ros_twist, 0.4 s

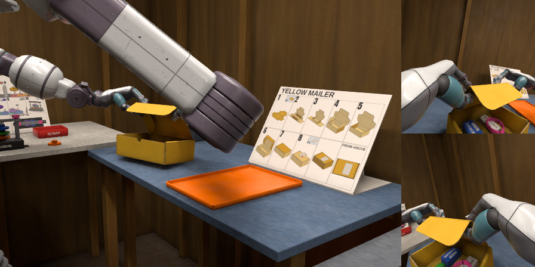R 676 -99 172, 19 81 -56, 88 12 46, 1, tips 21 45 152, 26 67 153, 6 67 152. L 690 72 170, 9 -83 -56, -85 23 -47, 0, tips 24 -46 152, 33 -67 154, 6 -66 152. Base. Camera -427 -907 362, 83 53 -19, 54 -84 0

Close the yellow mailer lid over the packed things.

right_twist: {linear: {x: -0.078, y: 0.006, z: -0.022}, angular: {x: -0.09, y: -0.27, z: 0.09}}
right_gripper: {position: 0.000}
right_thumb: {thumb_x: -0.003, thumb_y: 0.002, thumb_z: 0.003}
right_index: {index_x: 0.000, index_y: -0.003, index_z: -0.001}
right_middle: {middle_x: 0.000, middle_y: 0.000, middle_z: 0.000}
left_twist: {linear: {x: -0.072, y: 0.014, z: -0.023}, angular: {x: 0.07, y: -0.26, z: -0.11}}
left_gripper: {position: 0.000}
left_thumb: {thumb_x: -0.004, thumb_y: 0.000, thumb_z: -0.001}
left_index: {index_x: 0.000, index_y: 0.000, index_z: 0.000}
left_middle: {middle_x: 0.000, middle_y: 0.000, middle_z: 0.000}
cmd_vel: {linear: {x: 0.000, y: 0.000}, angular: {z: 0.000}}
